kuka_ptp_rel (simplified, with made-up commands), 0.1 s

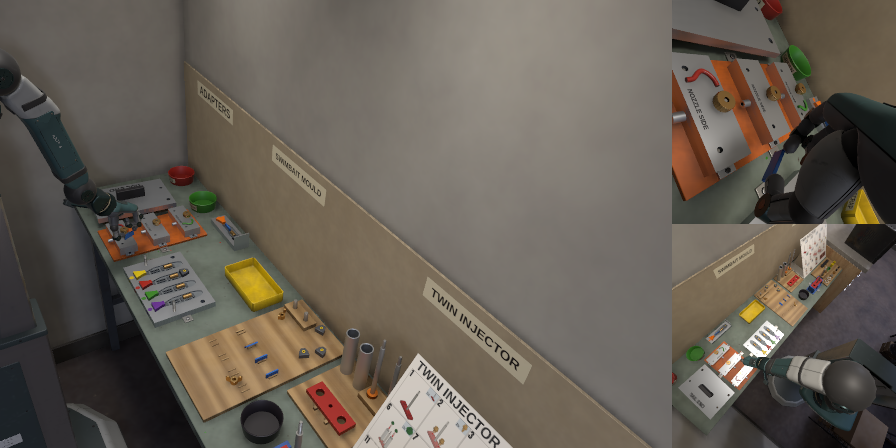R joints 77 25 139 -24 -15, 161 -417 87, -14 -10 -99, 42 -91 3, 17, tips 18 24 107, 18 68 108, 6 45 64. Torso joints 628. Base. Camera -1155 -77 1069, 63 -53 -57, -58 -81 12

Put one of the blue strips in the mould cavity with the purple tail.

PTP_REL {A1 -0.08, A2 0.03, A3 -0.03, A4 0.01, A5 0.04}
GRIP(1.7)
SET_base({forward -19.3, left 0.0, turn_left 0.01})
